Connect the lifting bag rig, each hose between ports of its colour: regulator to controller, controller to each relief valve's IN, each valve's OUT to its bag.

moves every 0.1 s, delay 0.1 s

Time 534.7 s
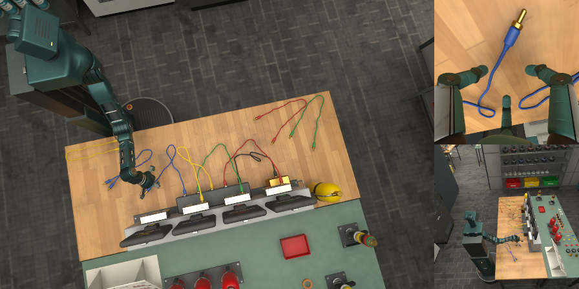C582 R403861250500599513425492566076t500454652i540523652m460523652e373819316

hold
R500500500
R499498500t500503499i497498499m503498498
R499488500499499501500t500508492i492496491m508496490
R498481501496496503500t500511488i490494487m511493485
R496486502490491508500t500512486i490494486m510494487
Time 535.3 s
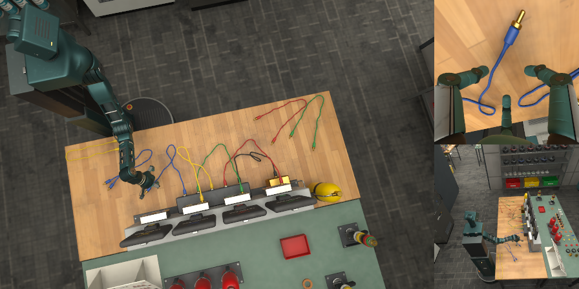C582 R403859250500599513425492565068t500457650i537521650m464521649e374819316

R494496504486487512500t500511491i491495491m509495493
R495499503485485513500i497498496m503498498
R496499501485484513500t500504499i497498499m504498499
R499501496485484514500t500502500i497498500
R502504490486484515500t500500503i495497498m506497498
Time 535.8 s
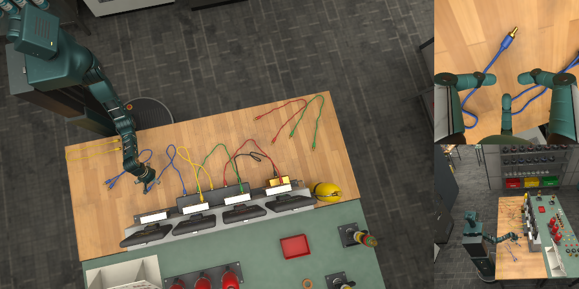C582 R400855250480597486413490548040t500472637i526515637m476514637e375824324

R504507482487484516500t500507498i482490489m517490489
R505510478489485516500t500499499i499500500m500500501
R505510478491488513500t500500498m496502502
R503509482494492509500t500498500m491505505
R501505491497496504500
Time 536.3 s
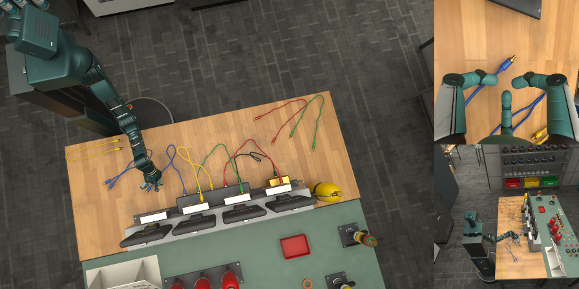C582 R401858240463582457408473527028t500474636i518511634m482510635e379824327

hold
hold
R500500500500500500500
hold
R496506496
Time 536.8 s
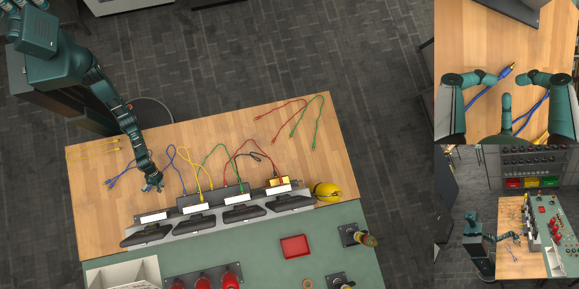C582 R402859238461580453408470524034t500474636i522513636m478513636e379824326

R491516490
R489520487
R490519488
R492515491
R494510494
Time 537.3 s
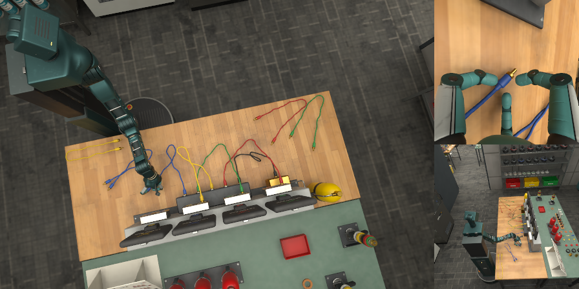C582 R398867233461580454408469525035t500474636i522513636m478513636e378823324

R497505497
hold
hold
Rt500505500i497499500m502499500
R499503500t500506500i493496500m507496500
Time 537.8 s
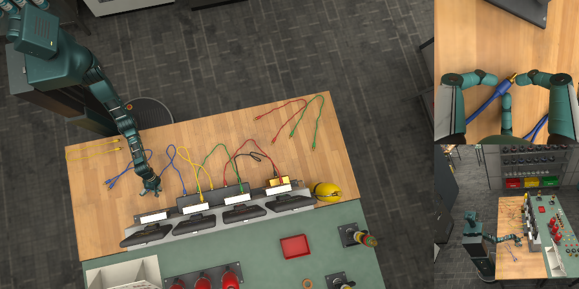C582 R396869231462580453408470524034t500474636i522513636m478513636e377823323

Ri491495500m509495500
R499504500t500504500i496498500m504498500
Ri496498500m504498500
R499504501t500498500i499499499m501499499
Rt500500499i496498498m504498498
